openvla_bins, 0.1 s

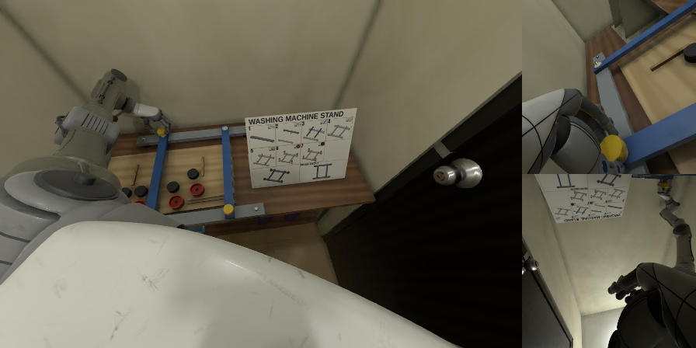R 281 406 368, 50 -67 -55, -60 -73 34, 104, tips 9 -10 133, 25 112 135, 7 113 135, -11 113 131. L -477 -204 876, -1 53 85, -96 23 -15, 30, tips 15 -27 135, 26 -73 135, 7 -73 135, -11 -46 60. Base. Camera 719, 0 -53 -85

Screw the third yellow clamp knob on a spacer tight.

128 128 128 128 128 128 255 128 128 128 128 128 128 128 128 128 128 128 128 127 128 128 128 123 122 74 128 128 128 128 128 128 128 128 128 128 128 128 128 128 128
